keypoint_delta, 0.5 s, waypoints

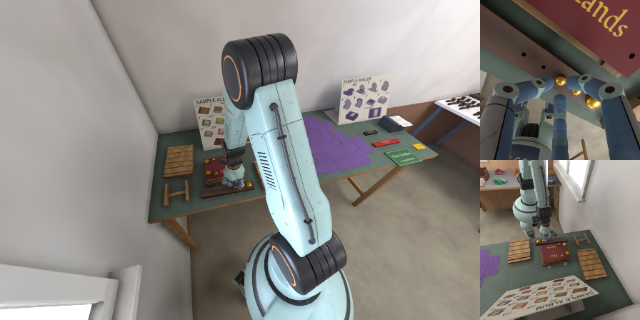R -27 679 424, 0 100 0, 95 0 31, 20, tips 0 -18 146, 16 9 146, -16 9 146. Base. Head -43 50. Camera 731, 0 76 65, 100 0 0

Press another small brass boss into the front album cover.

R502505499496501498504500501t500500500i500501501m500500500 E501500
